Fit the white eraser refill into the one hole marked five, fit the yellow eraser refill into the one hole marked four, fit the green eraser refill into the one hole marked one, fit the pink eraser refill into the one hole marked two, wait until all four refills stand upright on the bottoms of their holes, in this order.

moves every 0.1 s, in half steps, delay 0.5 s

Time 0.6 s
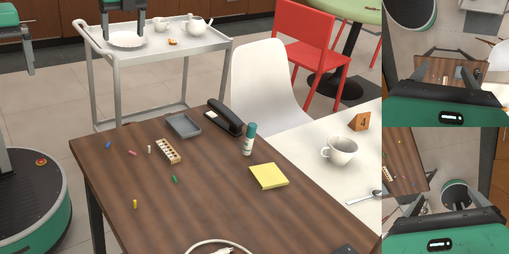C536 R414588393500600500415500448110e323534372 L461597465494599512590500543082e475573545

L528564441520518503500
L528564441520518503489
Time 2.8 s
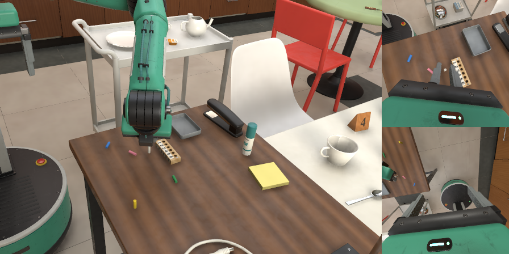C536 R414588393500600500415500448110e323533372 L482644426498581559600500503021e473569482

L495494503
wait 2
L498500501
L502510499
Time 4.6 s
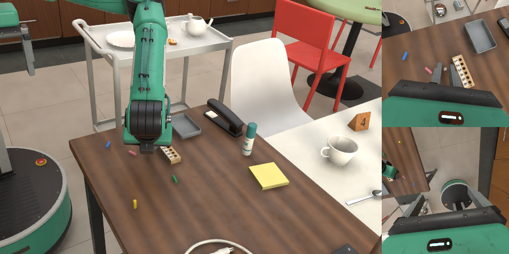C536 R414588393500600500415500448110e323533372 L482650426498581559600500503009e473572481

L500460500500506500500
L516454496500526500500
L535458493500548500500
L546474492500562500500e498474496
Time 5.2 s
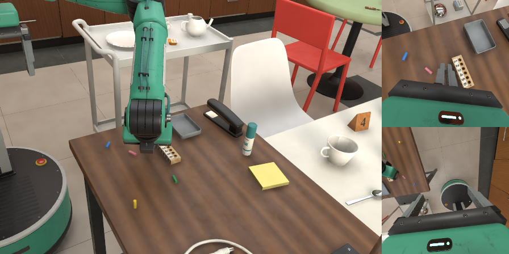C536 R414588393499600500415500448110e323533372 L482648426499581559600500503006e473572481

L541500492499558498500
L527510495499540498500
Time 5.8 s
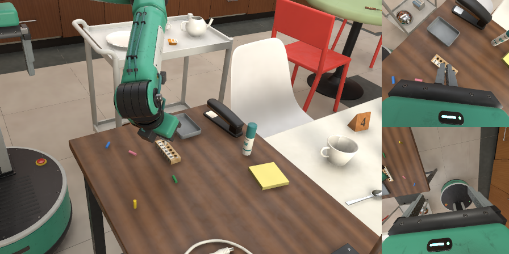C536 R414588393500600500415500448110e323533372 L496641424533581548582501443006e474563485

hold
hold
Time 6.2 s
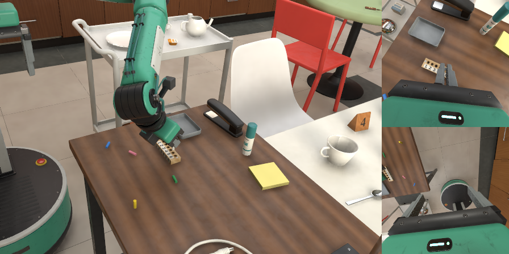C536 R414588393500600500415500448110e323533372 L499644423539581543573501432006e474565486

L496504502
L496506502
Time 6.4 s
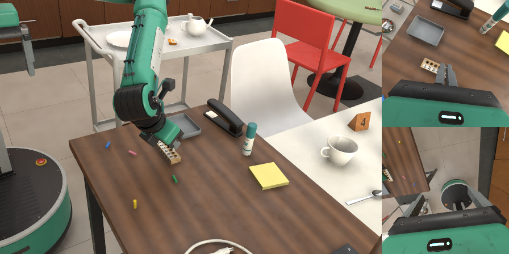C536 R414588393500600500415500448110e323533372 L499645423540581543573500432006e474565486

L498506501
L497506499
L497506499
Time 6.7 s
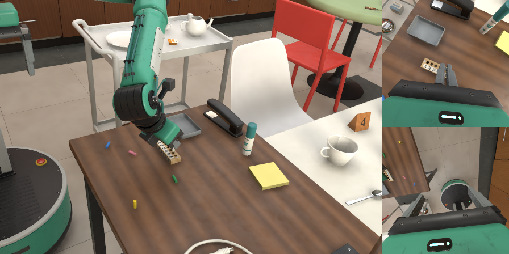C536 R414588393500600500415500448110e323533372 L499645423540581543573500432006e474565486

L498506501
L498504501
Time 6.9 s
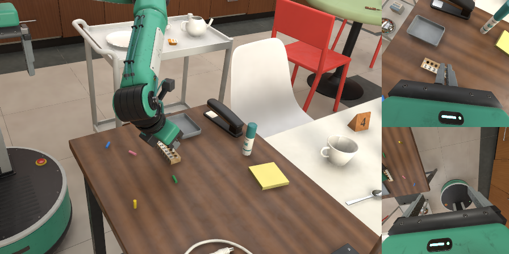C536 R414588393500600500415500448110e323533372 L499646423540581543573500432006e474565486

L496502502
L496500502
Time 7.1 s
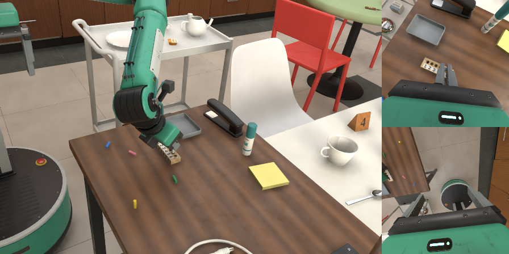C536 R414588393500600500415500448110e323533372 L499647423540581543573500432006e474566486

hold
hold
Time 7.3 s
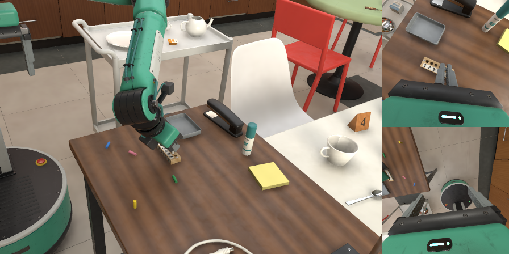C536 R414588393500600500415500448110e323533372 L499647423540581543573500432006e474566486

L498498501500500500515
L498498501500500500510
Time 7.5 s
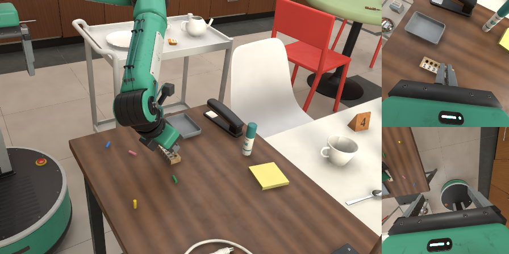C536 R414588393500600500415500448110e323533372 L499648423540581543573500432006e474567486

hold
hold
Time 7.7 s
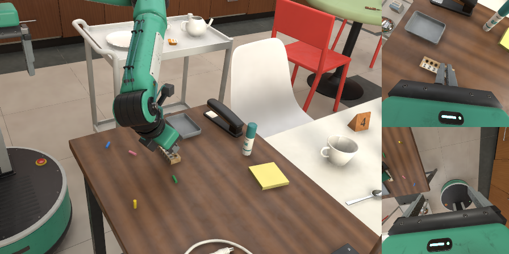C536 R414588393500600500415500448110e323533372 L499649423540581543573500432006e474567486

L497494499
L495478496500502500500
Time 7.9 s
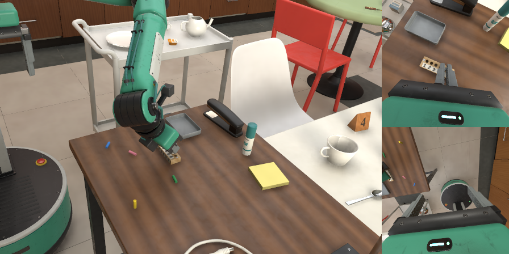C536 R414588393500600500415500448110e323533372 L499649423540581543573500432016e474567486

L490466485500508500503
L479472455500522500500
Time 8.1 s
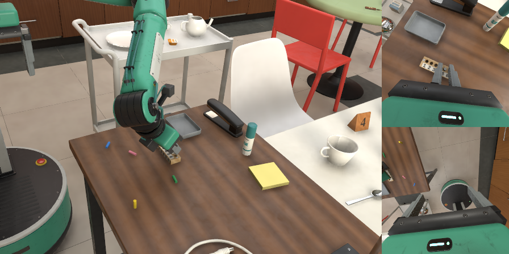C536 R414588393500600500415500448110e323533372 L499649423540581543573500432016e474567486

L468486424500536500500e481494449
L461496407500546500500e474492437
L460498404502548499500
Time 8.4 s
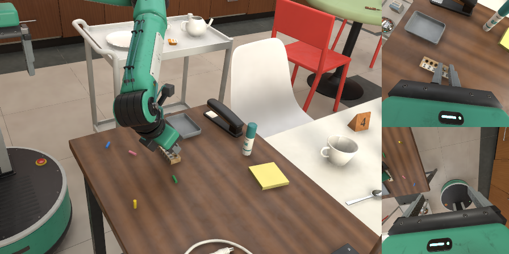C536 R414588393500600500415500448110e323533372 L499648423540581543573500431016e474567486

L459496402499548498500
L458496405497548499503
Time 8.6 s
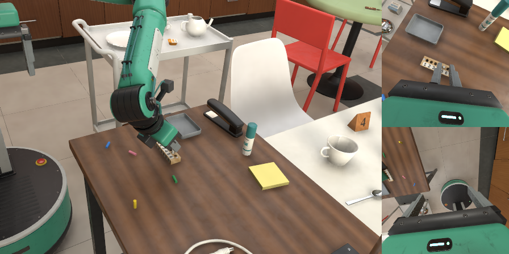C536 R414588393500600500415500448110e323533372 L498644420542581541570500428019e474565486

L460496408500546500500
L463498415500542500500
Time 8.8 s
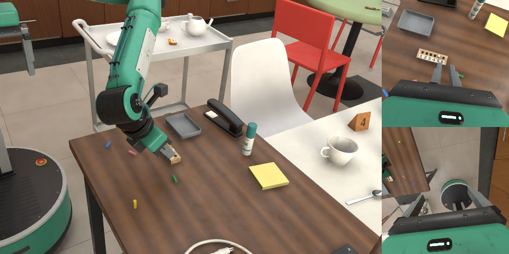C536 R414588393500600500415500448110e323533372 L494644408549581532554500416019e471564477

L473500439500530500500
L483502464497520499500e486502478
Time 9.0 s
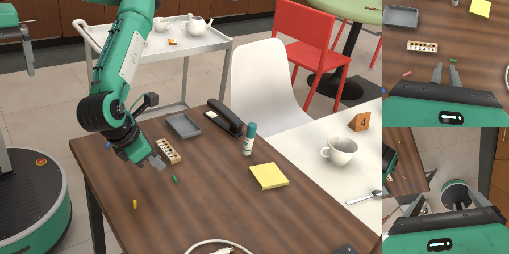C536 R414588393500600500415500448110e323534372 L489644397554581522537501407019e468564471

L491504482497510499500
L495504496
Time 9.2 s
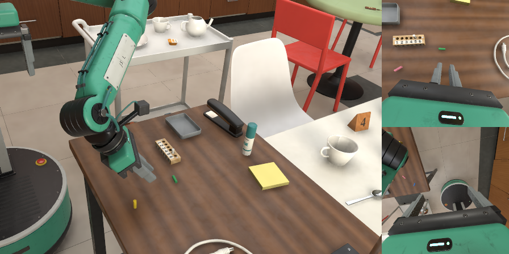C536 R414588393500600500415500448110e323534372 L486644389557581514524500403022e467564469

L498504501
hold
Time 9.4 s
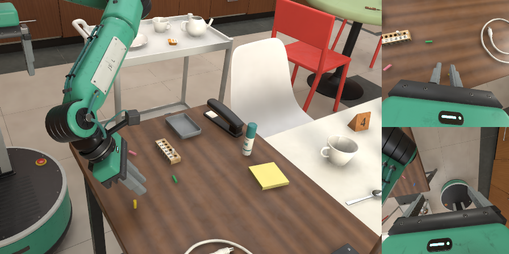C536 R414588393500600500415500448110e323533372 L482644381558581507510501400022e464564464

hold
hold
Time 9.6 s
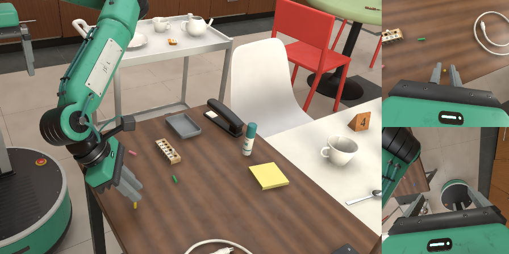C536 R414588393500600500415500448110e323533372 L481644377559581502504500400022e462564462

L495506503
L495516503
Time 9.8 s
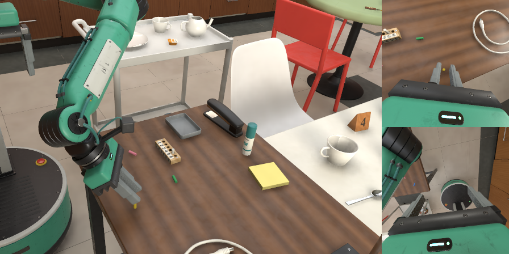C536 R414588393500600500415500448110e323533372 L481645377559581502503500400022e462565461

L496520502
L498516501
L496508502
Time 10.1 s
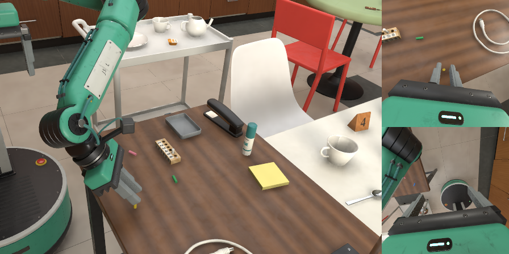C536 R414588393500600500415500448110e323533372 L481645377559581502503500400022e462565461

hold
hold
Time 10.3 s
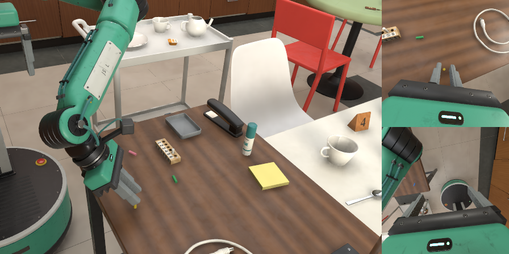C536 R414588393500600500415500448110e323533372 L481647377559581502504500400022e462565461

L498498501500500500479
L498498501
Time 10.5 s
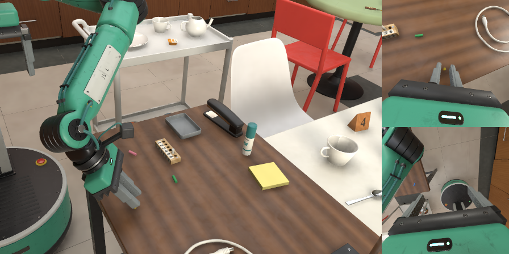C536 R414588393500600500415500448110e323533372 L481650377559581502504500400022e462567460

hold
hold
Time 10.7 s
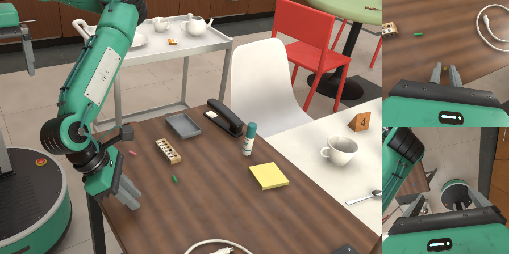C536 R414588393500600500415500448110e323533372 L481650377559581502504500400022e462567460

hold
hold
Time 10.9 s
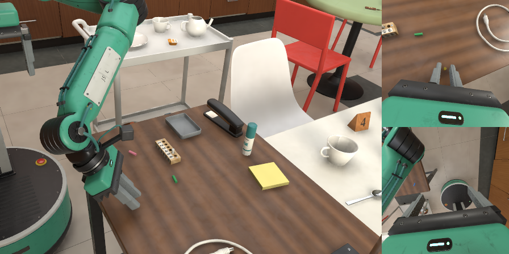C536 R414588393500600500415500448110e323533372 L481650377559581502504500400009e462567461

L496478502
L499460507500502500500
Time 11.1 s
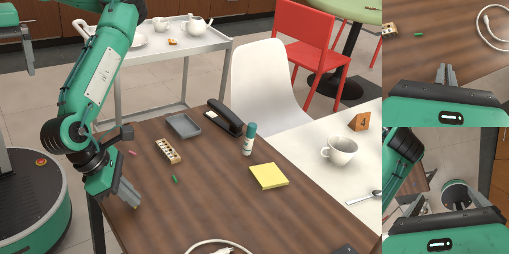C536 R414588393500600500415500448110e323533372 L481650377559581502504500400006e462567460

L509454531500510500500
L520458557500518500500
L529474577500524500500e544470590
L531488587500528500500
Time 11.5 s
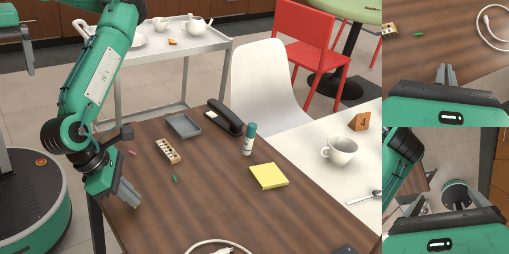C536 R414588393500600500415500448110e323533372 L481648377559581502503500400006e462567461

L533496591500528500500
L533498591500528500500
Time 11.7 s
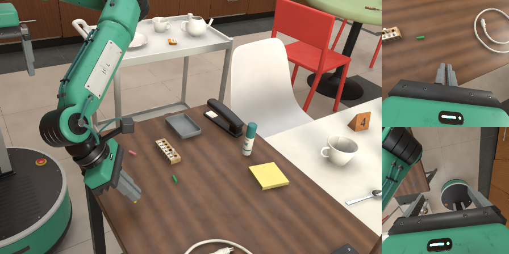C536 R414588393500600501415500448110e323533372 L482644380559581500500500400006e465563465

L533498591502530499500
L532496589502530499500
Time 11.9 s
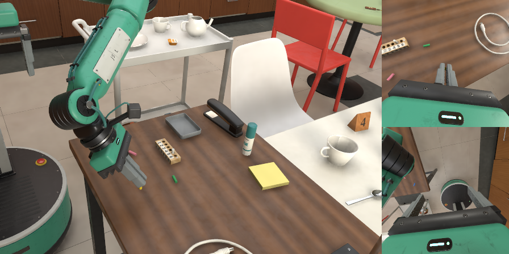C536 R414588393500600500415500448110e323533372 L484641386559581496494500400006e467562470

L529498582500526500500e511518618
L523502571500522500500e504524599
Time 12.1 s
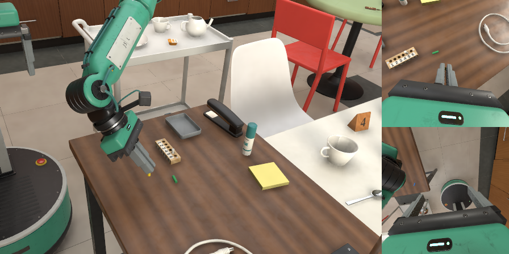C536 R414588393500600500415500448110e323534372 L487640396558581490483500402006e472559482

L516510548500514500500e500518561
L507518523500506500500e499512521
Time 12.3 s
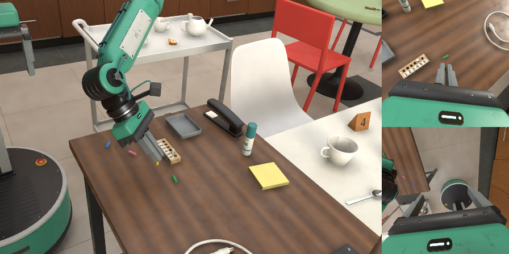C536 R414588393500600500415500448110e323534372 L491641406556581483472500404006e476558495

L501518506e501510497
L498512501
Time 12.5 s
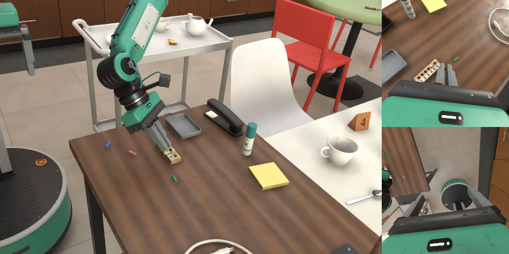C536 R414588393500600500415500448110e323534372 L495641417553581476459500409006e479560516

hold
hold
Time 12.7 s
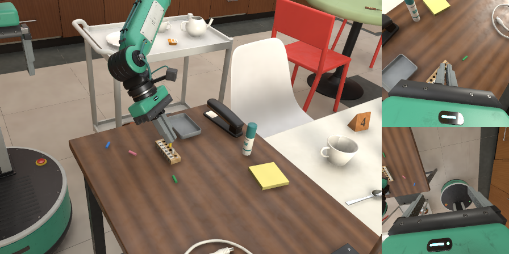C536 R414588393500600500415500448110e323534372 L497641423552581473454500411006e479562521

L498496501
hold
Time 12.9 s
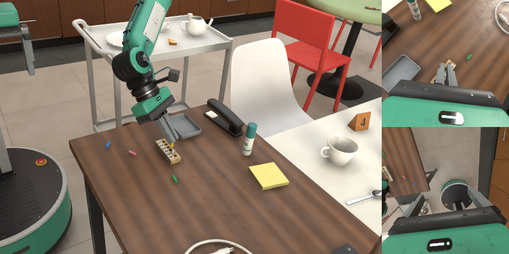C536 R414588393500600500415500448110e323534372 L498644424551581472453500412006e479563525

hold
hold
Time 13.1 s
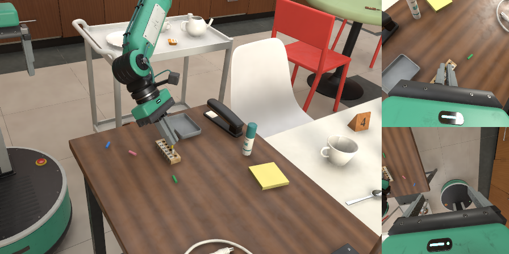C536 R414588393500600500415500448110e323534372 L498645424551581473453500412006e479564525

L496498502
L492502502
L492504502
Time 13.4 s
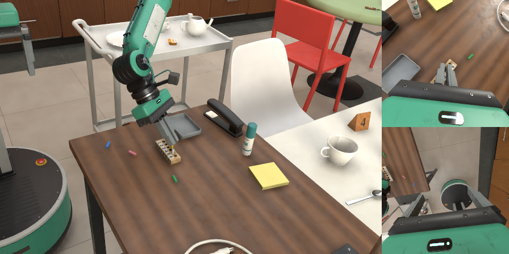C536 R414588393500600500415500448110e323534372 L498645424551581473453500412006e479564525

L494506501
L496508502
L498508501
L498506501
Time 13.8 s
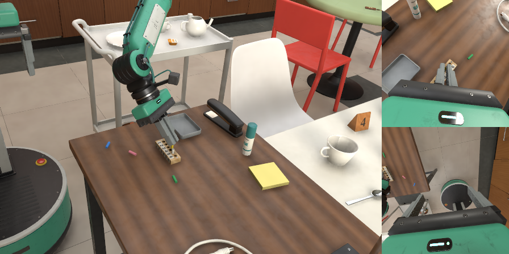C536 R414588393500600500415500448110e323534372 L498645424551581473453500412006e479564525

L497506499
L497504499
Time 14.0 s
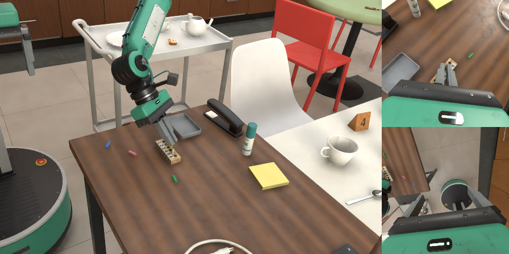C536 R414588393500600500415500448110e323534372 L497646424552581473453500412006e479564524

L498500501
hold
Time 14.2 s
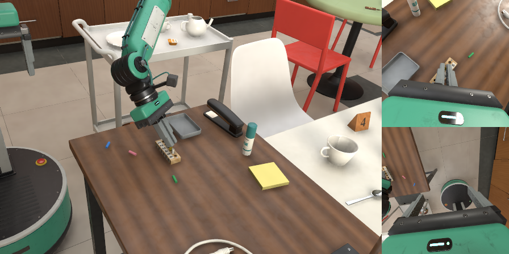C536 R414588393500600500415500448110e323534372 L497647424552581473453500412006e479565524

hold
L496498502499500498515
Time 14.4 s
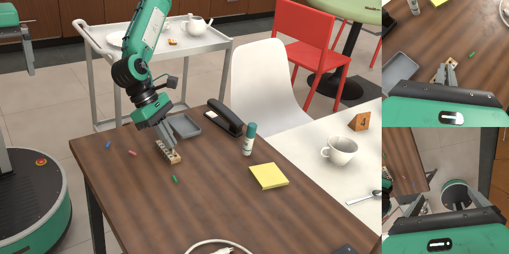C536 R414588393500600500415500448110e323534372 L497648424551581473453500412006e479565524

L496498502499500498510
L498496501
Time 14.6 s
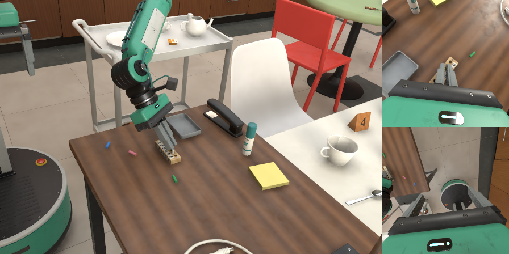C536 R414588393500600500415500448110e323534372 L497649424551581473453500412006e479565523

hold
L497494499
L498480496499504498500
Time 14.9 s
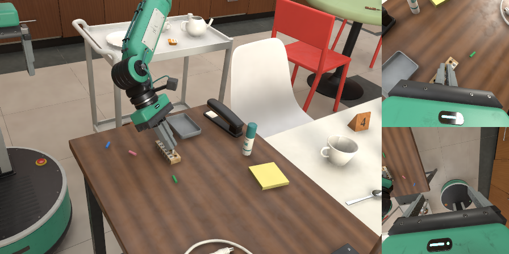C536 R414588393500600500415500448110e323534372 L497649424551581473453500412006e479565524

L499466489498510496503
L501472468493530490500
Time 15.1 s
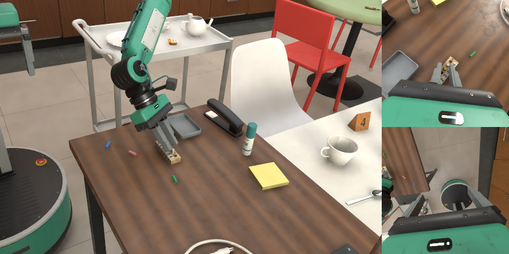C536 R414588393500600500415500448110e323534372 L497649424552581472453500412016e479565524

L506484445486550482500
L509494435483560480500
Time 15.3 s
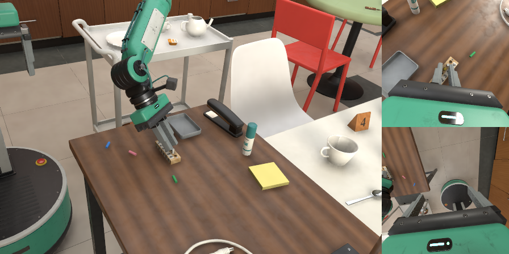C536 R414588393500600500415500448110e323534372 L497649424552581472453500412016e479565524

L509496430478562480503
L506502436478556484500
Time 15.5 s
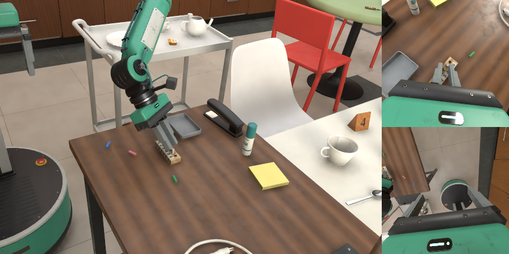C536 R414588393500600500415500448110e323534372 L497647424552581472452500412016e479565524

L505508448482548487500
L502516470487530493500
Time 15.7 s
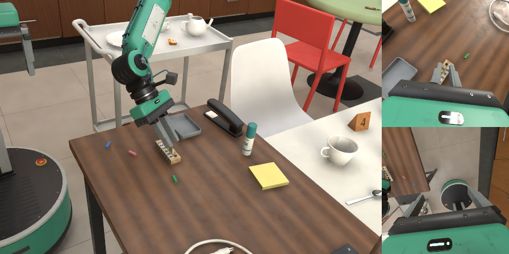C536 R414588393500600500415500448110e323534372 L498644419551577461439499420019e479565526

L498522487494514496500
L496520497
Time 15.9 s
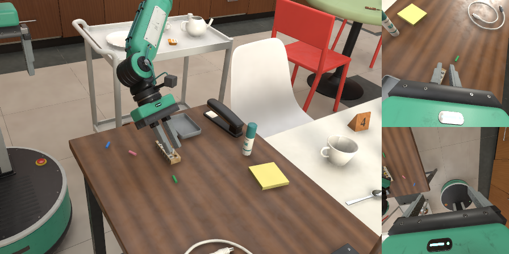C536 R414588393500600500415500448110e323534372 L499644413547572449427499432019e479566527

L498512501
L498504501
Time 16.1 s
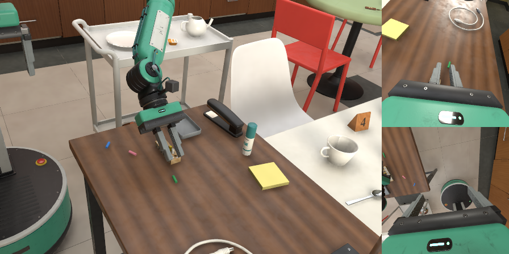C536 R414588393500600500415500448110e323534372 L500644406539564434414499449022e479568527

hold
hold
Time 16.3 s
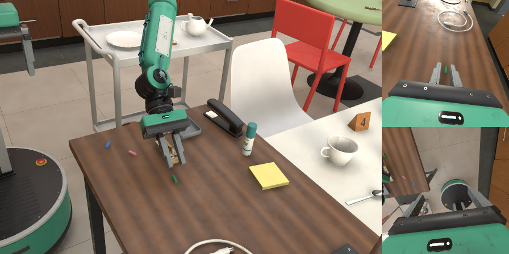C536 R414588393500600500415500448110e323534372 L500646402532560427408500460022e479569526

hold
L496498500500500500496
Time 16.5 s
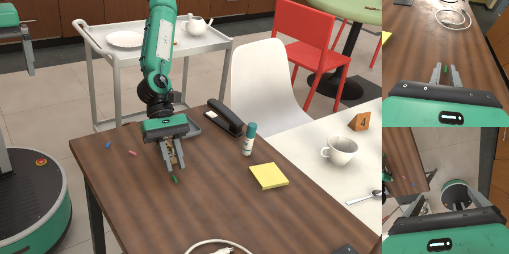C536 R414588393500600500415500448110e323534372 L500649402531559425408500462022e479572525

L491502500500502500500
L491504500
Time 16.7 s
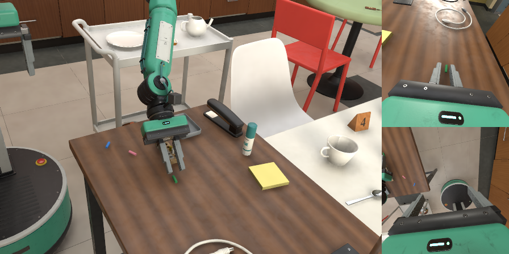C536 R414588393500600500415500448110e323534372 L500649402531559425408500462022e479572525

L493506499
L496508497
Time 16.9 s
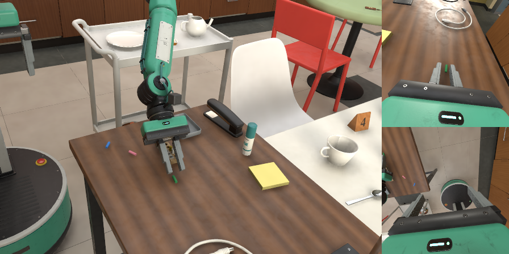C536 R414588393500600500415500448110e323534372 L500649402531559425408500462022e479572525

L498508496
L498506496
